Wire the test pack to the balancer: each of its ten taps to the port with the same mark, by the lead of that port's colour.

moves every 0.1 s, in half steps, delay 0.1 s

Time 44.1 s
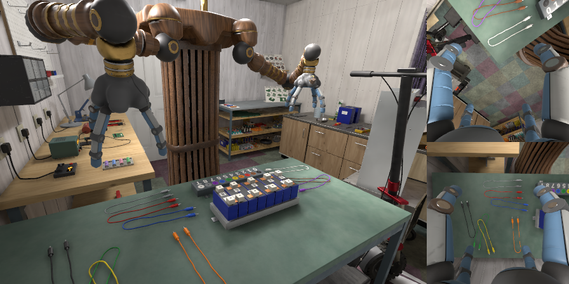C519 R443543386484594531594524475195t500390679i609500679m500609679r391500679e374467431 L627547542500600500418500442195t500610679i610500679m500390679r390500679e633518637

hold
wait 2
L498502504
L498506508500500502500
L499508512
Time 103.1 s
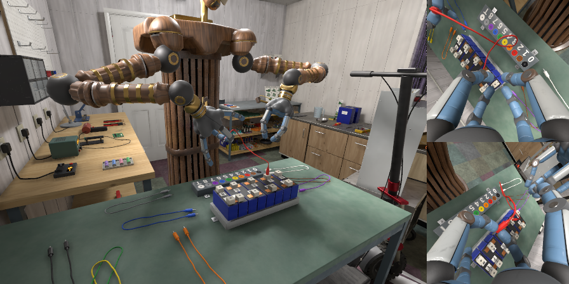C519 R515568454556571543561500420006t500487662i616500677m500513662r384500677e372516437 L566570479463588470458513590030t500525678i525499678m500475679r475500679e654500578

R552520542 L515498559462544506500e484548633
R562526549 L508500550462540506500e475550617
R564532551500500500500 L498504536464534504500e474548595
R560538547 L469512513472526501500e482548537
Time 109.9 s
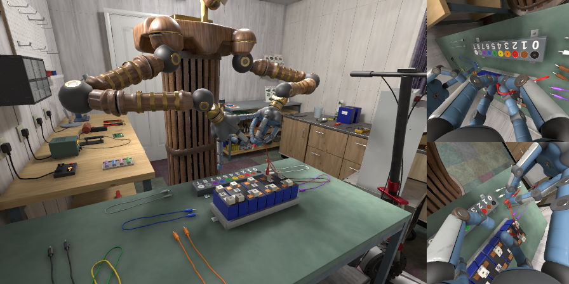C519 R529574465555573542561500420024t500478663i645500658m500522662r357500660e387519427 L553580485454581464535554577006t500513679i513499679m500487679r487500679e652514590

R405484434478500533500e470396497 L484528497494550460500
R401492433476500535500e482394499 L484528499494552462500
R401494431474498537500e486394499 L484528499496554464500
R401494431474498537500e496396500 L484528497498554466500
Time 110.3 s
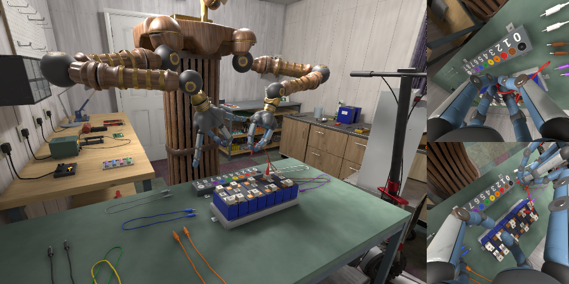C519 R508570450538588529561500420024t500478663i644500659m500522662r357500660e378497428 L550587484468592475575540552006t500513679i513500679m500487679r487500679e652503565

R403494430474500537500e500404502 L484530497503554468500
R409496436476500535500e502418504 L484530499505556470500
R419496442477500531500e510430502 L486528497507556472500
R438496457481500525500e510448500 L486528499509554474500
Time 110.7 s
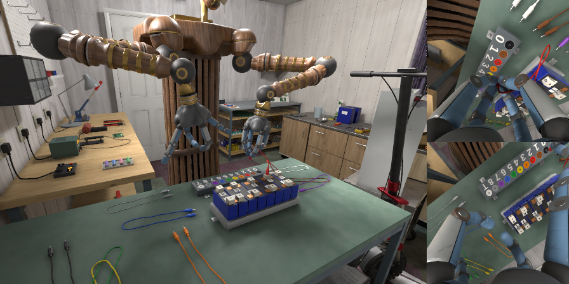C519 R486570433514599511561500421024t500478663i644500659m500522662r357500660e375477430 L547595483484598487597518514006t500513679i513500679m500487679r487500679e645493540

R459496470487500517500e512468497 L486526499509552478500
R477498485492500510500 L488520501509542484500
L492512500505528488500
L498508502504516494500
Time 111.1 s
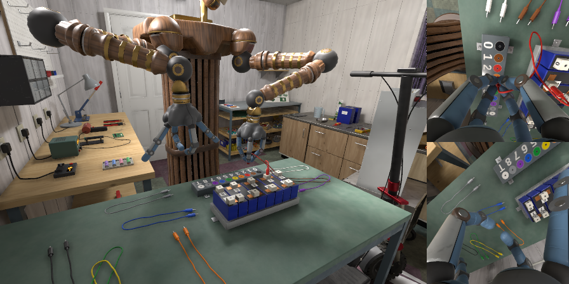C519 R475570425501600501561500421024t500478663i644500659m500522662r357500660e375469431 L544600482497600498597502477006t500513679i513500679m500487679r487500679e634487521

L500502502
hold
hold
hold
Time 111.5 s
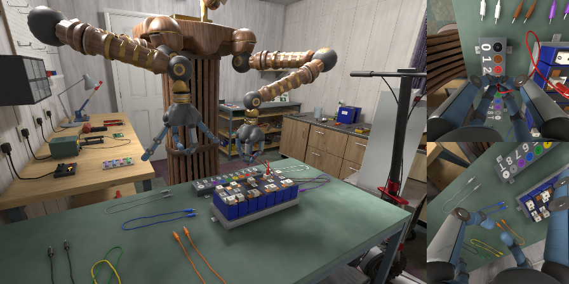C519 R475570425500600501561500421024t500478663i644500659m500522662r357500660e376469431 L544602482500600500595500470006t500513679i513500679m500487679r487500679e631487518

hold
hold
L502498504t499480487i474502482r529501481
R502498504 Lt499480487
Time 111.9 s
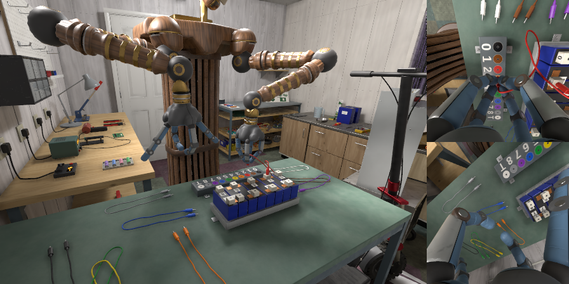C519 R475570425500600501561500421024t500478663i644500659m500522662r357500660e376469431 L544602482500600500595500470006t500513679i513500679m500487679r487500679e631487518

Lt499480487
Lt499480488
Lt499480488
L500504502t499480488
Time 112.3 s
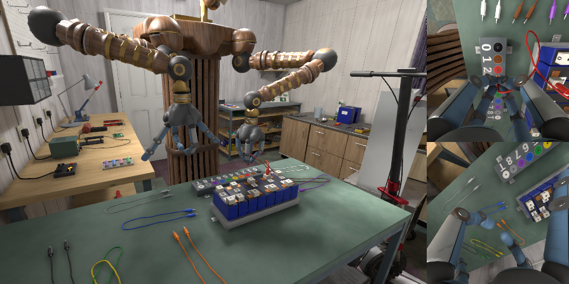C519 R476570425500600501561500421024t500478663i644500659m500522662r357500660e376469431 L544601482500600500595500470006t500513679i513500679m500487679r487500679e631487518

L500516504t499480487
L500528504t499480487
L500534504t499480487
L500532504t499480488e492520492
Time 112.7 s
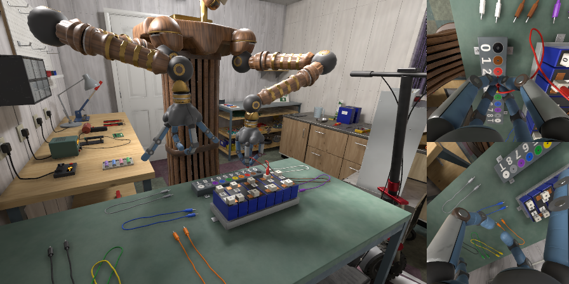C519 R475570425500600501561500421024t500478663i644500659m500522662r357500660e376469431 L544606483500600500595500470006t500513679i513500679m500487679r487500679e631490518

L500528502t499480488
L500522502t499480488
L498514502t498480488i474503483
L500510502t498480488
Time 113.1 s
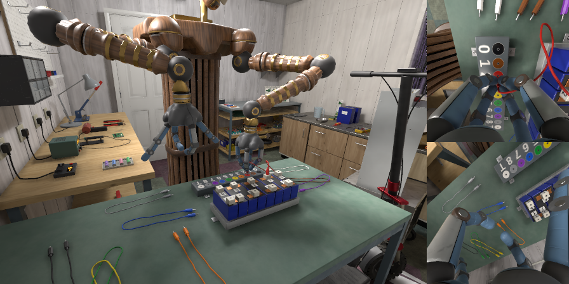C519 R475570425500600501561500421024t500478663i644500659m500522662r357500660e376469431 L544612482500600500595500470006t500513679i513500679m500487679r487500679e630494517

L500510504t498480488
L500510504t498480488r529502481
Lt498480488
Lt498480488m496528481
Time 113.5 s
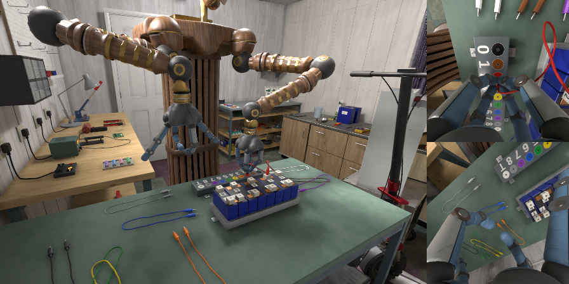C519 R476570425500600501561500421024t500478663i644500659m500522662r357500660e376469431 L544614482500600500595500470006t500513679i513500679m500487679r487500679e630495516

Lt498480488
Lt498480488i475502483
L500504504t498480488
L500510504t498480487
L502516504t498480487
L502522504t498480487
L500528504t498480488
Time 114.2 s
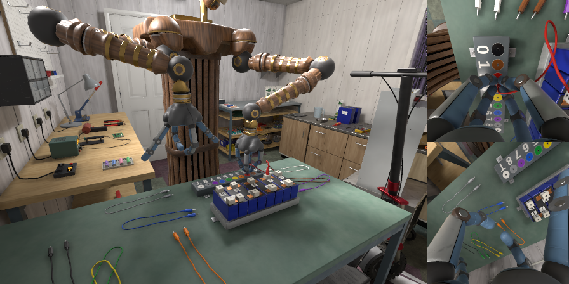C519 R475570425500600500561500421024t500478663i644500659m500522662r357500660e376469431 L544615482500600500595500470006t500513679i513500679m500487679r487500679e630496516

L500530504i472500481m500529480r529500481
L500534504
L500534502500500500500
hold
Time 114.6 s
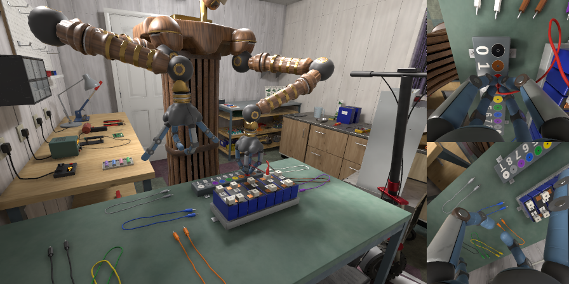C519 R475570426500600500561500421024t500478663i644500659m500522662r357500660e376469430 L544616483500600500595500470006t500513679i513500679m501488679r487501679e630498517

hold
L502520502
L502510502
L500504502e498496496
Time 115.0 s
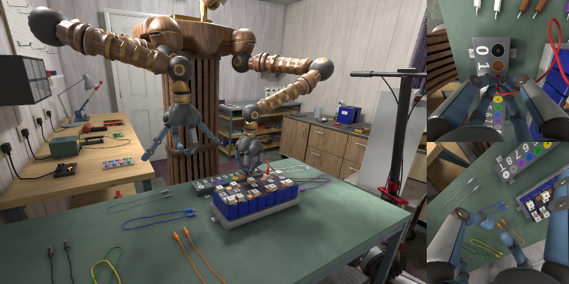C519 R476570425500600501561500421024t500478663i644500659m500522662r357500660e376469430 L544616483500600500595500470006t500514679i513500679m501488679r487501679e630498517

L500500502
L500498502
L500496502
hold
hold
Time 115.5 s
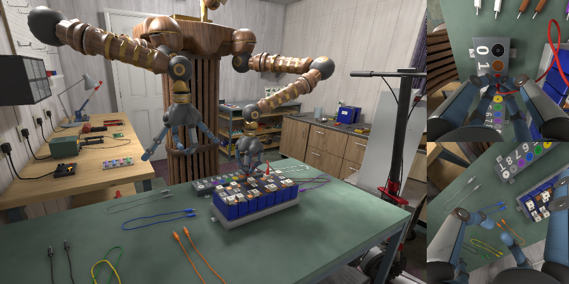C519 R476570425500600501561500421024t500478663i644500659m500522662r357500660e376469431 L544616483500600500595500470006t500514679i513500679m501488679r487501679e630497516

L500500502t500489494i485500491m500515491r515500491
L500504502t500500499i499500500m500501500r501500500
Lt500501500i501500500m500499500r499500500
L500502502t500501500i501500500m500498500r498500500
L502486502t500501499i502500499m500498499r498500499
L500466504t500502499i502500499m500498499r497500499
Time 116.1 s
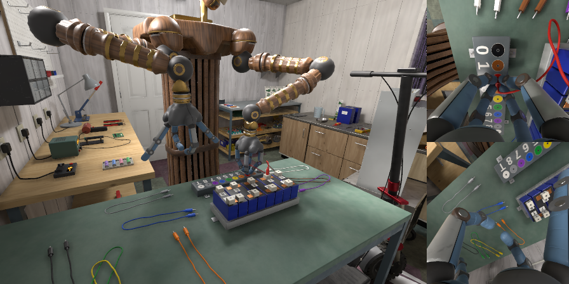C519 R475570425500600501561500421024t500478663i644500659m500522662r357500660e376469431 L544616482500600500595500470011t500516680i515500680m501485679r485501680e630497516

L500454504t500508499i508500499m499491499r492499499
L500450504t500509500i510500500m499490500r491499500
Re506502496 L500434504i508500500e504452504
L502416504t500502500e508436510
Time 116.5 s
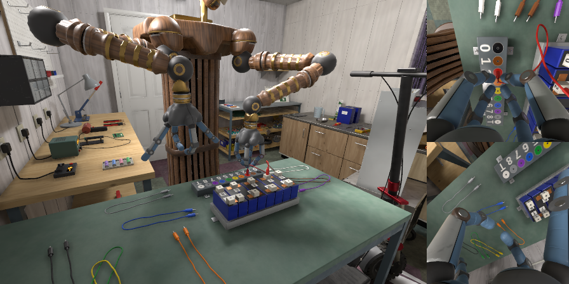C519 R475570425500600501561500421024t500478663i644500659m500522662r357500660e376469431 L544605483500600500595500470026t500524679i523500679m500478678r478500678e631491517

L504404508e511430518
L511402518e513430527
L526404535e528428551
L538410548e535430568
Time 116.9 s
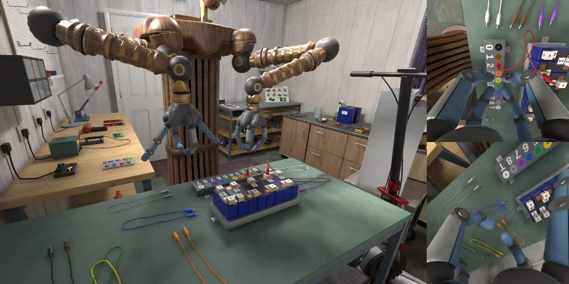C519 R475570425500600501561500421024t500478663i644500659m500522662r357500660e376469431 L546584485500600499595500470030t500525679i525500679m500475679r475500679e633475521

L538428546e529442565
L530448535
L515474519
hold
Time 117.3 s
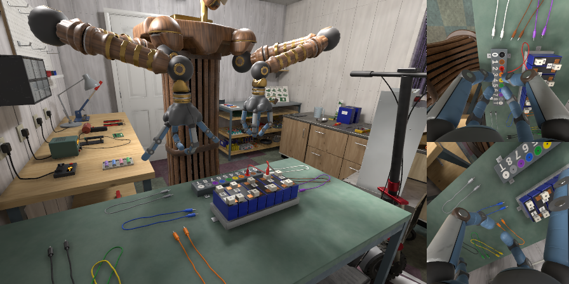C519 R476570425500600500561500421024t500478663i644500659m500522662r357500660e376469431 L553570493500600499595500470030t500525679i525500679m500475679r475500679e639462535

hold
L500500502
B500500499
B499500490
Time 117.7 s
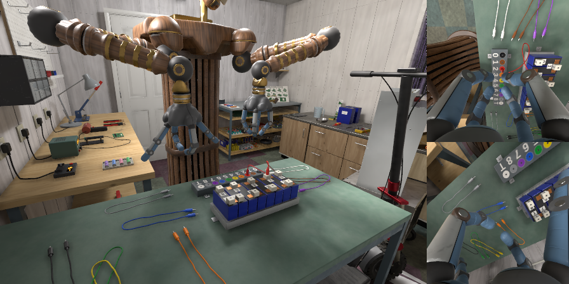C519 R475570425500600501561500421024t500478663i644500659m500522662r357500660e376469431 L552570493500600500595500470030t500525679i525500679m500475679r475500679e640462536

B497500473
B495500456
B493500446
B493500442
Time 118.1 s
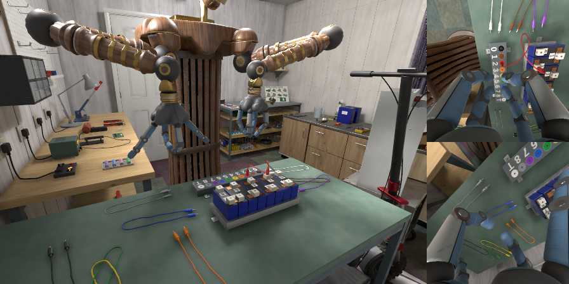C519 R461570428500600501553500415024t500478663i644500659m500522662r357500660e365468440 L544570488500600500592500461030t500525679i525500679m500475679r475500679e636462525

B493500445
B495500456
B497500473
B499500490
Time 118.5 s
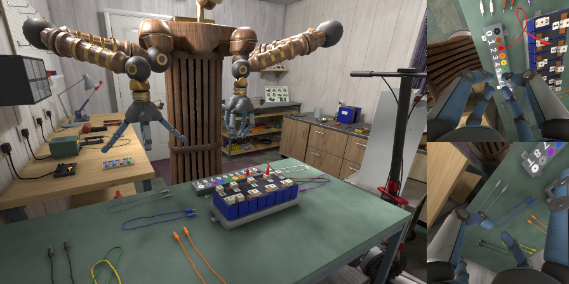C519 R438570435501600500540500408024t500478663i644500659m500522662r357500660e344469463 L529569482500600500585500447030t500525679i525500679m500475679r475500679e625462503

hold
hold
hold
hold
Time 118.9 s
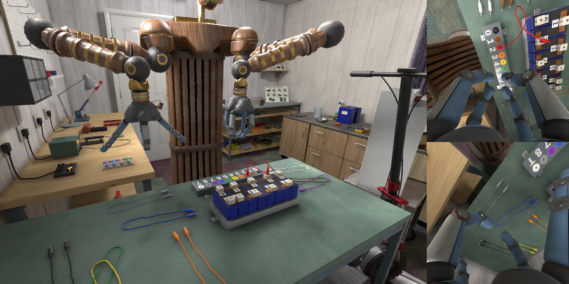C519 R438570435500600500539500408024t500478663i644500659m500522662r357500660e342469466 L530570482500600500585500447030t500525679i525500679m500475679r475500679e624462501

R507516516500498500500
R517538527500496500500
R526556537498494500500 L504500502
R530568547498492500500
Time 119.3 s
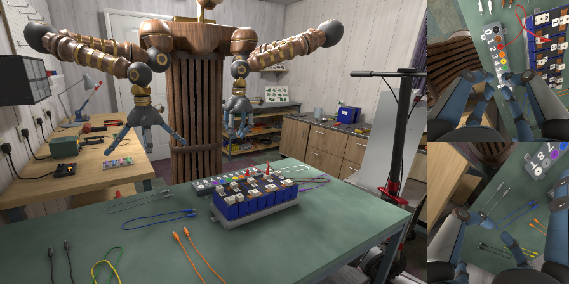C519 R439576439500600500541500409024t500478663i644500659m500522662r357500660e343472464 L529570482500600500584500446030t500525679i525500679m500475679r475500679e624462501

R532578553500492500500e524560463
R532582553500492500500
R528580549500492500500
R524576543498494500500
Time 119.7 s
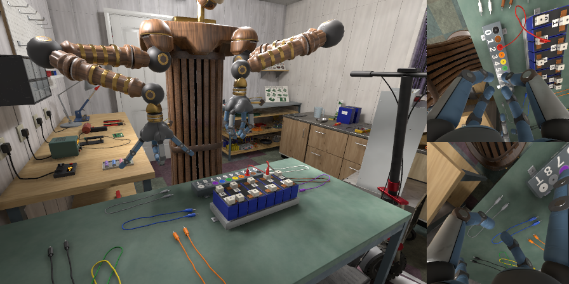C519 R446594450500600500547500411024t500478663i644500659m500522662r357500660e347485457 L529570482500600500585500447030t500525679i525500679m500475679r475500679e624461501

R517562529498494500500
R509546518500496500500
R504524510500498500500e512516491
hold
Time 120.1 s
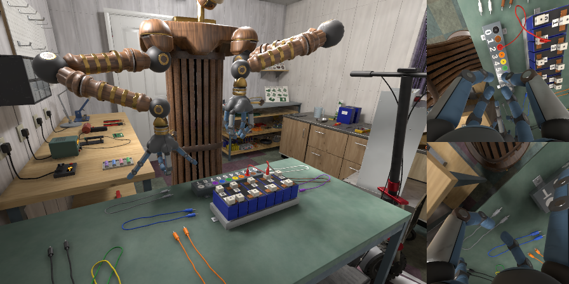C519 R449607455500600500550500413024t500478663i644500659m500522662r357500660e351499454 L529570482500600500585500447030t500525679i525500679m500475679r475500679e624461501

R502498502
hold
R500502502 L500500500500498500500
R500528502 L492500490500492506500
R500556504 L483502477503484512500
